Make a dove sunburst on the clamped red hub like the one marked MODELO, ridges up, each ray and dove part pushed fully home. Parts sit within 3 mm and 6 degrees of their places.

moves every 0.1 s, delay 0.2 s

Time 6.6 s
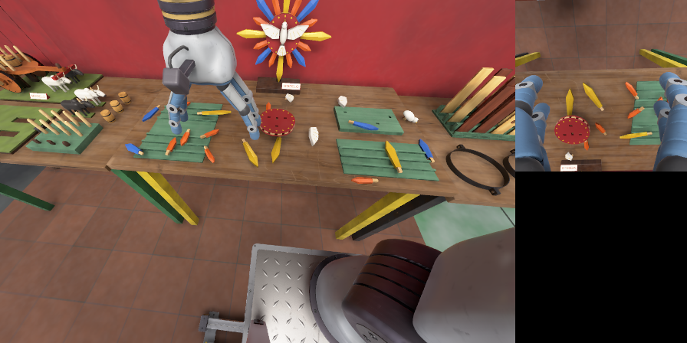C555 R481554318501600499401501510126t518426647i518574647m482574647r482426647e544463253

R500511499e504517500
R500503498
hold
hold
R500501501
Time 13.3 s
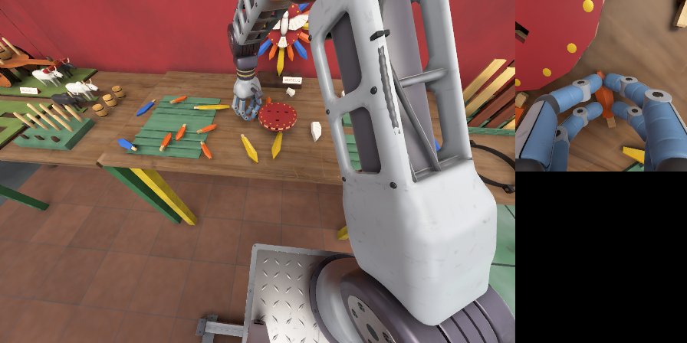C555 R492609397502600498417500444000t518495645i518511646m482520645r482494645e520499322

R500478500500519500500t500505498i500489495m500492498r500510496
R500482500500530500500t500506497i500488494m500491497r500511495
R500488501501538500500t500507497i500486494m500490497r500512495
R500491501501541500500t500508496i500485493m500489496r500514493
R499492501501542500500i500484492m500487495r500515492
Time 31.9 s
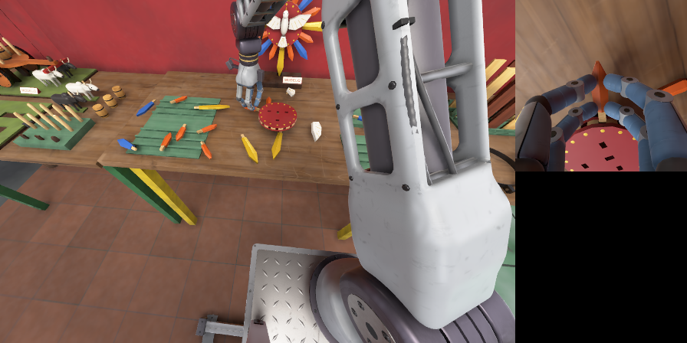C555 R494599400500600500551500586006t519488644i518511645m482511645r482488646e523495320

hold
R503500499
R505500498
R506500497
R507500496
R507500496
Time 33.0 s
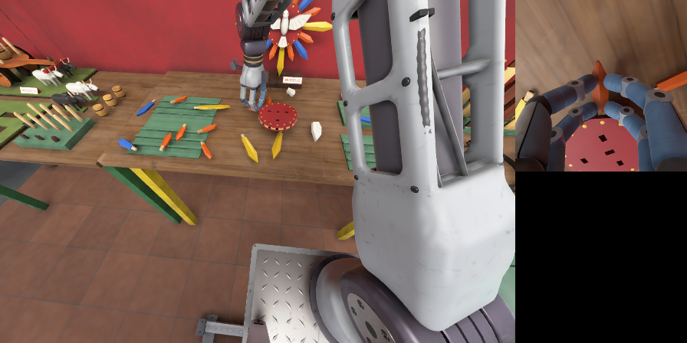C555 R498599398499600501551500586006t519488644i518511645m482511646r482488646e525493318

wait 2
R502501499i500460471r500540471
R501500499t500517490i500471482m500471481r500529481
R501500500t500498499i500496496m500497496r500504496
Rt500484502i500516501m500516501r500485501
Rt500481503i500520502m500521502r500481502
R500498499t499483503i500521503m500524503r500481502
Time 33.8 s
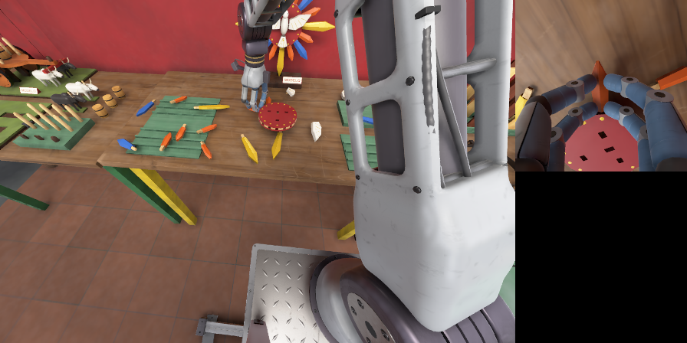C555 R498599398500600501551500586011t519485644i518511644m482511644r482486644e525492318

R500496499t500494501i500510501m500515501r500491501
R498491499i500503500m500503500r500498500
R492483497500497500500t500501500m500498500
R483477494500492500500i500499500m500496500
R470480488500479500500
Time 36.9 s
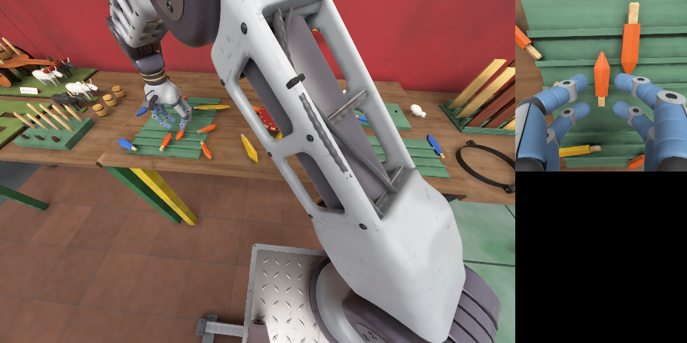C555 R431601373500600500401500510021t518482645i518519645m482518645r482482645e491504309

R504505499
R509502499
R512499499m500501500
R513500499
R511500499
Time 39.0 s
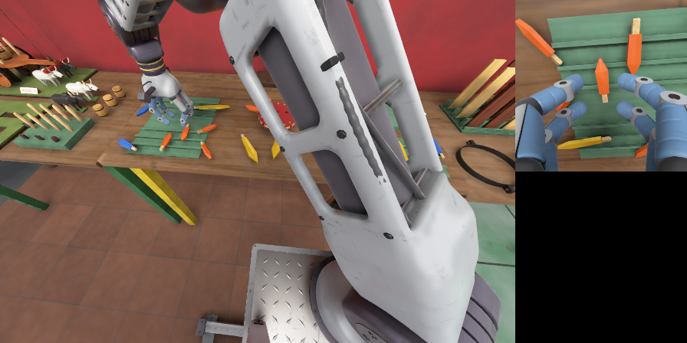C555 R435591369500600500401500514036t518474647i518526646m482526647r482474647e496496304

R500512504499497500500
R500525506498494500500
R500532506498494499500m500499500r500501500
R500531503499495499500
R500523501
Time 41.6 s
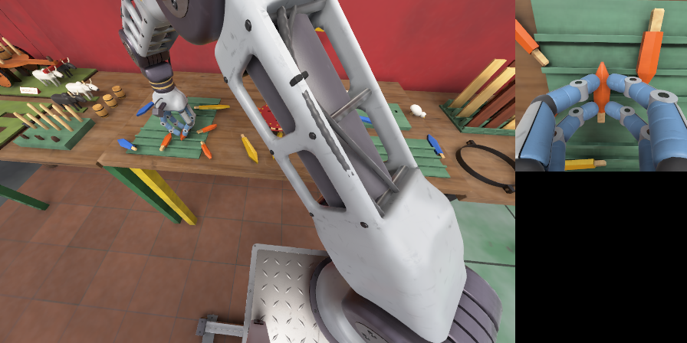C555 R436601371501600498400501507006t518492646i518514645m482512646r482489646e494501308

R548482505501536500500t500507497i500490496m500489495r500511495
R557490506501542500500t500508496i500488495m500487494r500513494
R558495506500543500500t500509496i500487495m500486494r500514494
R558498506500543500500t500510495i500486494m500485493r500515493
R557500506501541499500t500511495i500484493m500483492r500516492
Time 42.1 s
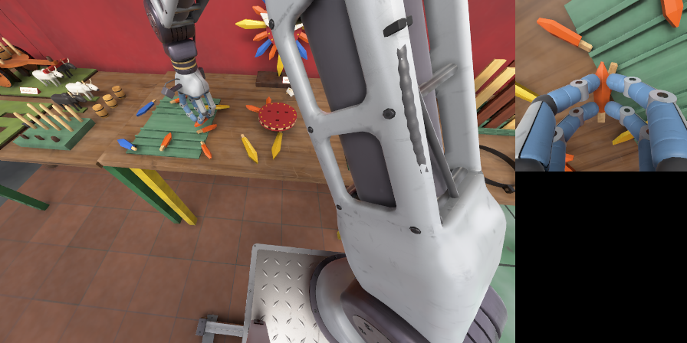C555 R460592373500600499423501564006t518492646i518514646m482512646r482489646e509488304

R556506506501536499500t500512494i500483492m500482491r500518491
R551513506500529500500i500482492m500481491r500519491
R534516505500517500500t500513493i500481491m500480490r500520490
R515516503t500514493i500479490m500478489r500521489
R505511501t500515492i500478489m500477488r500522488
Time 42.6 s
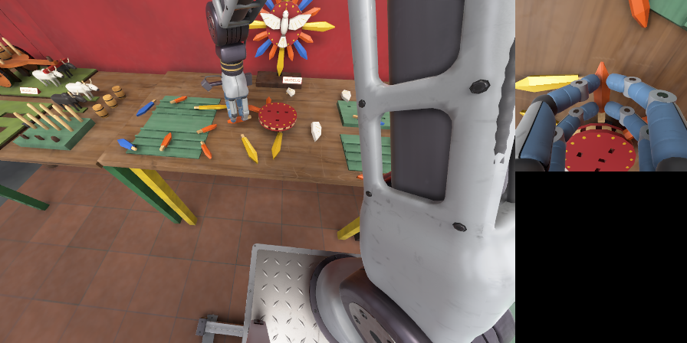C555 R487596376499600500471500596006t518492646i518514646m482512646r482489646e522483304

R502506500t500516491i500477488m500476487r500524487
Rt500517491i500476487m500475486
R500501500i500475487m500474486r500526486
Rt500518490i500474486m500473485r500527485
Rt500519489i500472485m500472484r500528484
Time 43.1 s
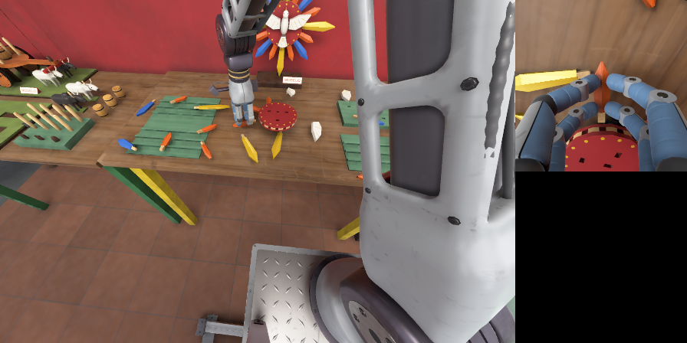C555 R488599376500600500471500596006t518492646i518514646m482512646r482489646e522484306

Rt500520489i500471484m500471483r500529483
R504499501500498501500t500521488i500470483m500469482r500530482
R508499502499496502500
R509499503
R506500502
R505500501
R505500501
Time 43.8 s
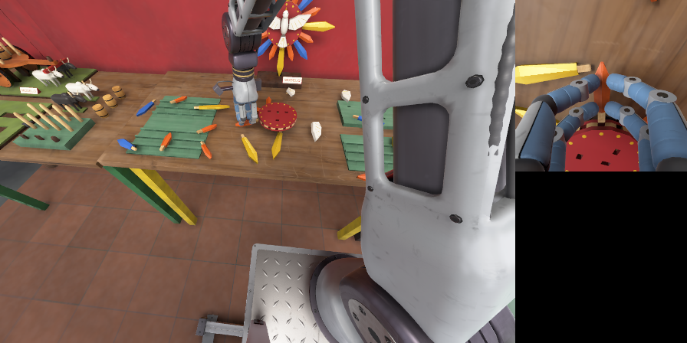C555 R491599377498600499468500595006t518492646i518514646m482512646r482489646e524484306

R505500502
R505500502
R506500502t500524485i500466479m500465477r500535477
R507500502t500527483i500462475m500461473r500538473
R507500502t500528481i500461473m500460471r500539471
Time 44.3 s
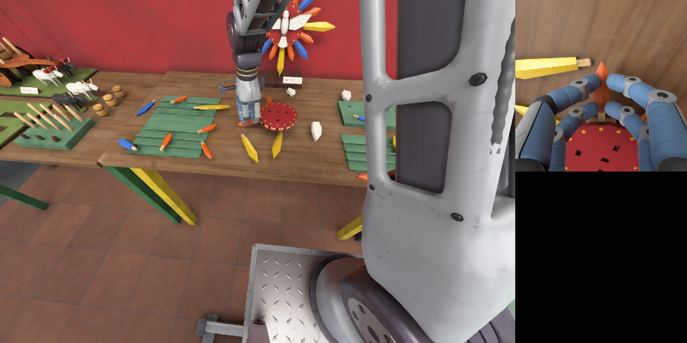C555 R493599378498600499468500595006t518492646i518514646m482512646r482489646e525483306

R507500502t500529481i500460472m500459470r500540470
R507500502t500529480i500459471m500458469r500541469
R507500502
R507500502
R507500502
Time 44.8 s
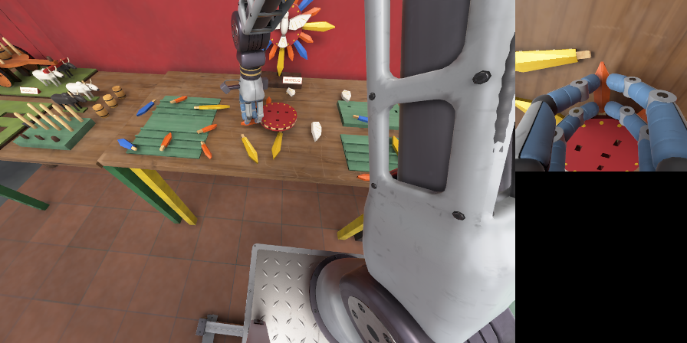C555 R496599379498600499468500595006t518492645i518514646m482512646r482489646e526483306

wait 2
R502500501t500526483i500462475m500462473r500537474
R500500500t500508494i500481490m500482489r500517490
Rt500486500i500507499m500508499r500491499
Rt500478501i500516501m500519501r500481501
Rt500477502i500521502m500523502r500478502
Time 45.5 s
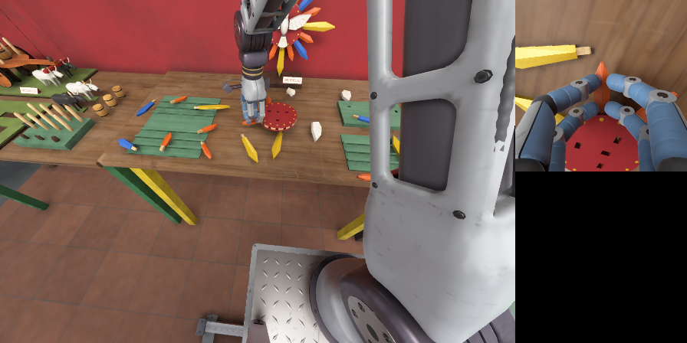C555 R496599379498600499468500595007t519490644i518513644m482511645r482488645e526483307

R500499500t500488501i500514502m500515502r500479502
R500496500m500505500r500493500
R500492499t500501500i500501500r500501500
R504487495500497500500
R510484490500492500500i500499500
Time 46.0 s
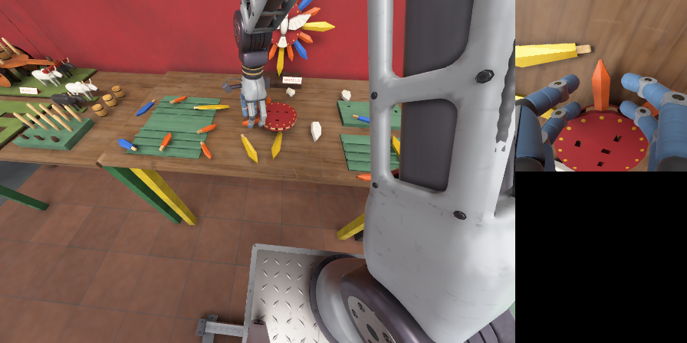C555 R497598379498600499468500595046t519469646i518531646m482531647r482466647e526483306

R517486482501480500500
R521490476501468499500
R523494473501462499500
R524498473500461499500
R525501473500461498500
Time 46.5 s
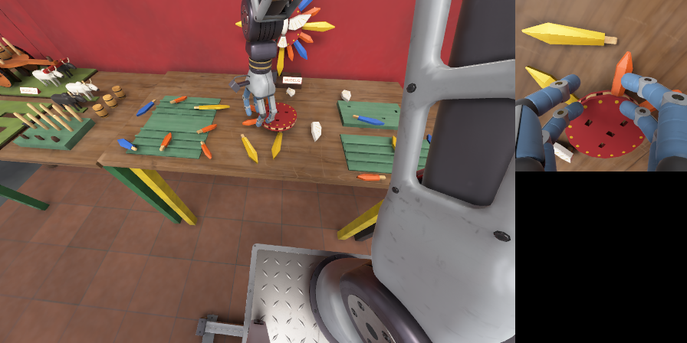C555 R505591369499600500432499573044t519470646i518530646m482531646r482470647e532475295

R524503474500464498500
R520507478500474499500
R515510483500485500500
R508508490
hold
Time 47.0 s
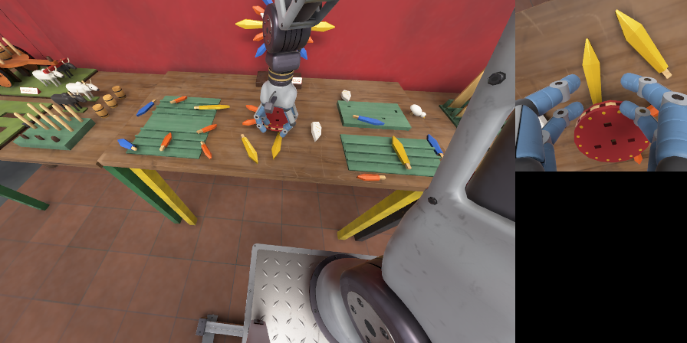C555 R516593357500600500404500529044t519470646i518530646m482531646r482470647e537471287

R500500500500500499500
hold
hold
R500513503t500501500i500499500m500499500r500501500
R500526505499500498500t500502500i500496499m500496499r500504499
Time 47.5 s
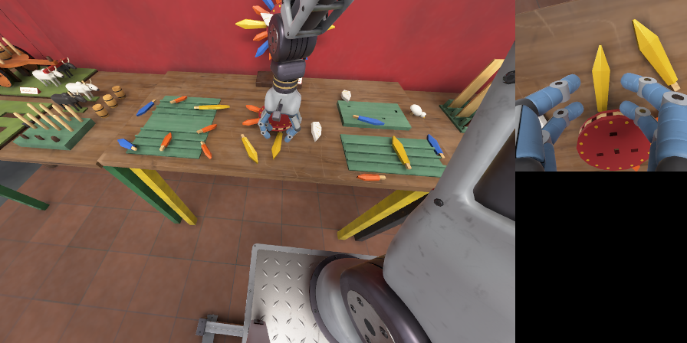C555 R517595355500600500403500526044t519470646i518530646m482531646r482470647e538470286

R501533504t500507499i500490498m500489498r500511498
R501530502500500499500t500501500i500499500m500499500r500502500
R501523501i500503501r500497501
R500513501t500497501
R500505500
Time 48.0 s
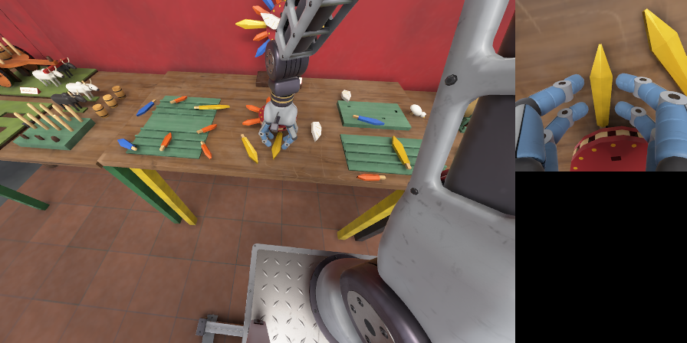C555 R518609357503600499404503526037t519473646i518526646m482526646r482474646e534476297

Ri500501500r500499500
hold
hold
Rt500504500i500497500m500497500r500504500
Rt500505500i500495500m500496500r500505500
Rt500505500r500505500
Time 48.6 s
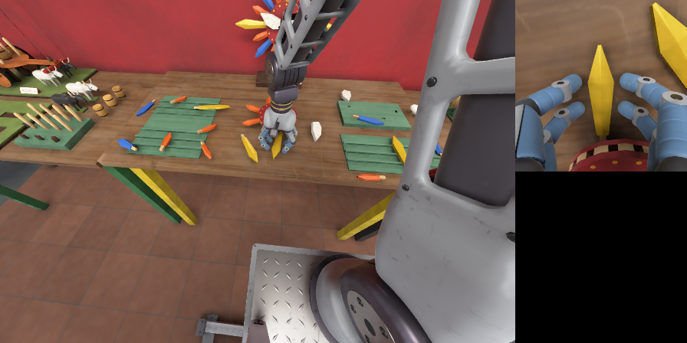C555 R518610357502600499404503526038t519473647i518528646m482527646r482473647e534476298

Rt500505500i500495500m500496500r500505500
Rt500505500i500495500m500496500r500505500
Rt500505500i500495500m500496500r500505500
Rt500505500i500495500m500496500r500505500
Rt500500499i500501500m500496501r500505500
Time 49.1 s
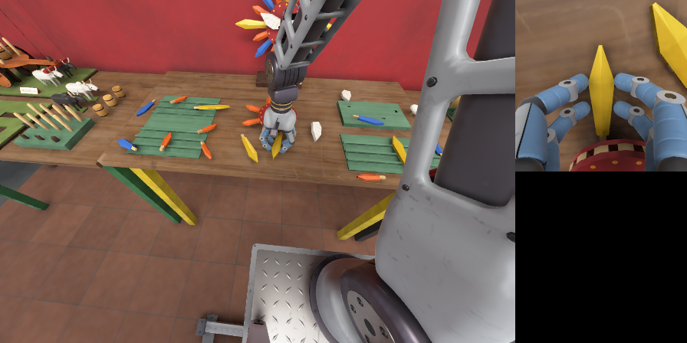C555 R518610357502600499404503526026t519480647i518522647m482521646r482480647e534476298

Ri500501500m500496501r500505500
Rt500503499i500497499m500499500r500502499
Rt500516495i500478492m500482492r500519492
Rt500525489i500465483m500468483r500533482
R500500498t500523490i500468485r500530484
R500500494t500517492i500474487m500475487r500526486
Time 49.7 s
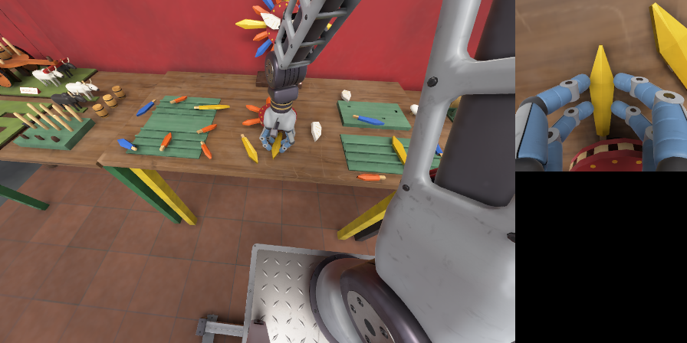C555 R518610357502600500404502526016t519485645i518518645m482516645r482486645e534476297

R499497484t500518492i500473487m500474487r500527486
R499491473t500519491i500471486m500473486r500528485
R495478473500501500500t500519490i500470485m500472485r500529484
R489462484500504500500t500520490i500469484m500471485r500530483
R475462498500513500500t500521489i500468483m500470483r500531482
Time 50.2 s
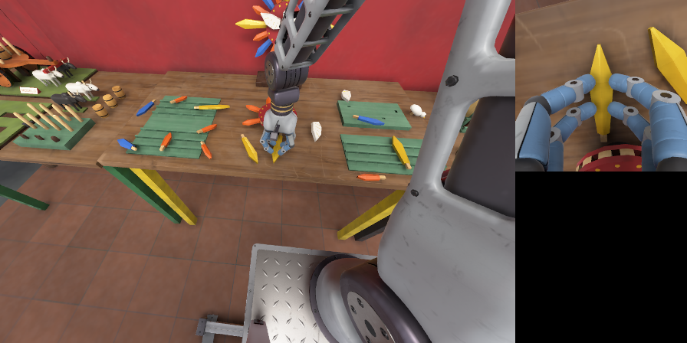C555 R517607349503600499404503526014t519487645i518517645m482515645r482486645e535471288

R459476509500526500500i500467482m500469483r500532481
R451490520500535501500t500523488i500466481m500468482r500534480
R452495530501540501500t500523487i500465480m500467480r500535479
R457496539501541501500t500524487i500464479m500466480r500535478
R462497544501541502500t500525486i500463478m500465479r500536477
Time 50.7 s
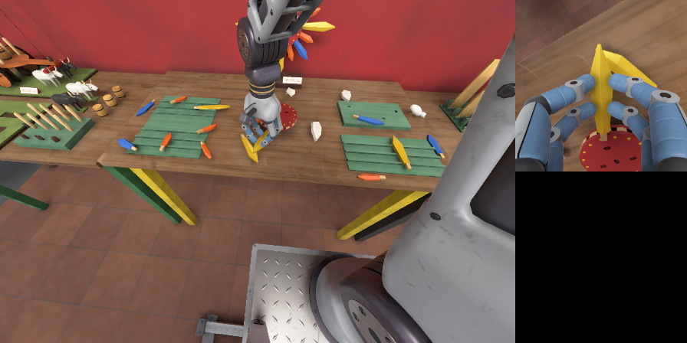C555 R497593354502600500428502569014t519487645i518517646m482515645r482486645e529472288

R467497548501541502500i500462477m500464478r500537476
R471498550501541502500t500526485i500461476m500463477r500538475
R475503551500537502500t500527484i500460474m500462475r500539473
R480510550500530501500
R487515539501519501500t500528483i500459473m500460474r500541472
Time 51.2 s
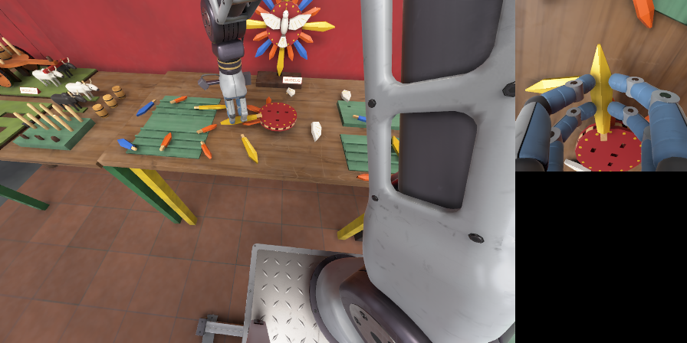C555 R481592377501600500487500599014t519487645i518517646m482515645r482486645e518486306

R495516519501509501500i500458472m500460473r500541471
R501513505
R502509501t500524487i500464479m500466480r500535478
R501504500501499500500t500520490i500469484m500471484r500530483
hold
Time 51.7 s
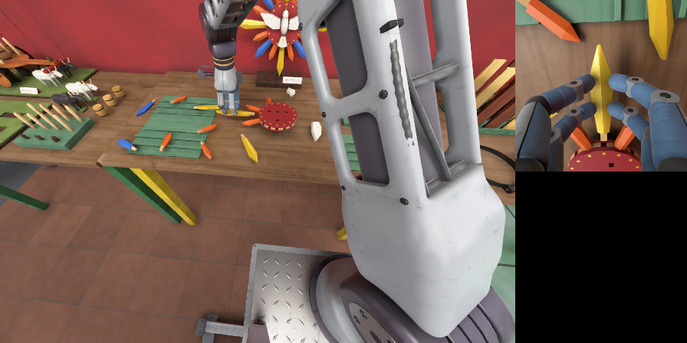C555 R476599390500600500511500599014t519487645i518517646m482515645r482486645e515494315

R500500500
hold
hold
R504499499500501498500
R508499498499502497500
R508499498
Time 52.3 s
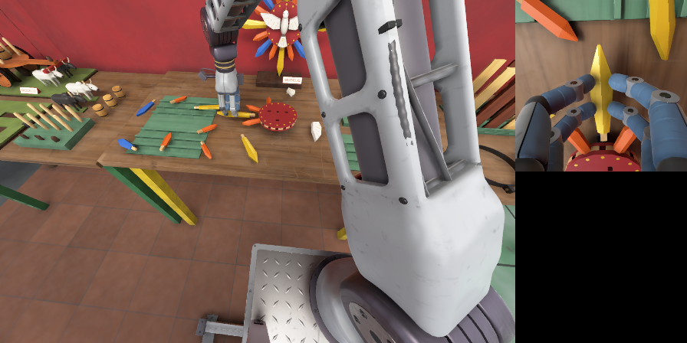C555 R477600390501600500511500599014t519487645i518517646m482515645r482486645e515494315

R507500499
R505500500
R505500500
R505499499
R505500499
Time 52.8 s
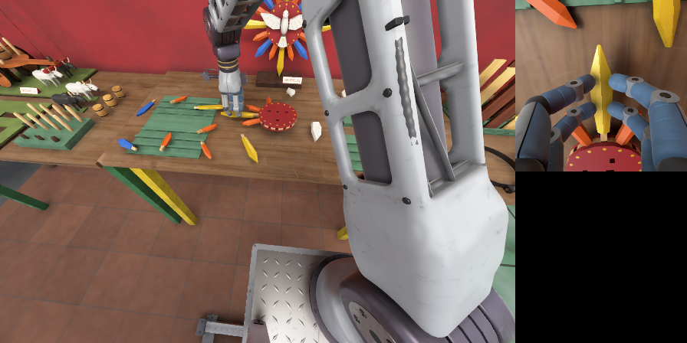C555 R480599390502600499512500599014t519487645i518517646m482515645r482486645e516493315

R507500499t500523487i500465480m500467480r500534479
R508500499t500526485i500461476m500463477r500538475
R509501499t500529483i500458472m500460473r500541471
R510501499
R510501499
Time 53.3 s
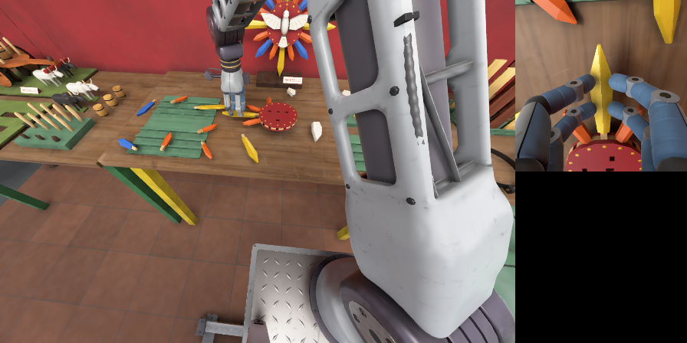C555 R482599390501600500512500599014t519487645i518517646m482515645r482486645e517492314

R511501499
R511501499
R511500499
hold
hold
